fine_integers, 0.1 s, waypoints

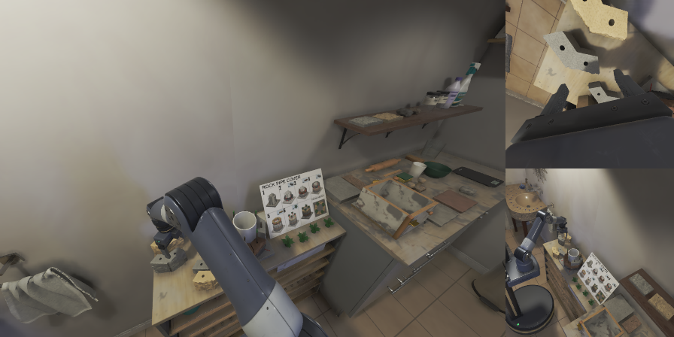R 563 249 148, 0 0 -100, 78 -62 0, 89. Base. Camera 23 119 829, 77 -34 -54, -40 -92 0
56278,24888,14766,28250,13657,43,8856,0,0,0

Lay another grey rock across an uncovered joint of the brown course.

56272,26857,10766,28267,13708,133,8856,-5,9,1
